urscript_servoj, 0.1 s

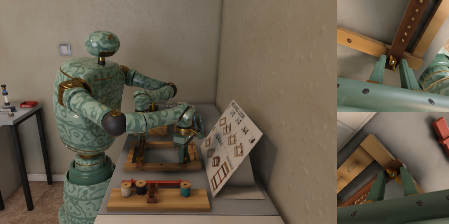R joints 92 31 -82 80 115 -110 95, 597 -182 58, 0 -1 -100, -18 -98 1, 30. L joints 90 7 -89 116 117 -118 -96, 350 -31 59, 0 1 -100, -90 -44 -1, 28. Torso joints 208. Base. Camera 797 -1133 602, -26 91 -32, 96 27 1
servoj([1.6125, 0.5424, -1.4268, 1.4046, 2.0106, -1.9279, 1.6518]) # right
rq_move(186) # right
servoj([1.5715, 0.1136, -1.5582, 2.0184, 2.0356, -2.0630, -1.6674]) # left
rq_move(190) # left
set_torso([0.208])
set_base([0.000, 0.000, 0.0000])

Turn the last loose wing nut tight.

servoj([1.6137, 0.5423, -1.4287, 1.4047, 2.0129, -1.9293, 1.6592]) # right
rq_move(185) # right
servoj([1.5622, 0.1161, -1.5533, 2.0186, 2.0279, -2.0608, -1.6783]) # left
rq_move(185) # left
set_base([0.000, 0.000, -0.0003])
